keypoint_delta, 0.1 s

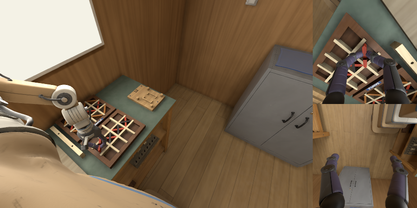R 450 348 -61, 0 100 0, -85 0 52, 126, tips 0 -74 146, 0 74 147. L -274 634 287, 7 100 -7, -98 5 -20, 3, tips 0 9 145, 0 -10 146. Base. Head 31 49. Camera 691, 0 75 66, 100 0 0

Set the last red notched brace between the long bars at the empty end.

R500500500500500500500500500 L499505501507499499498499497t500472483i500542468 B500500500
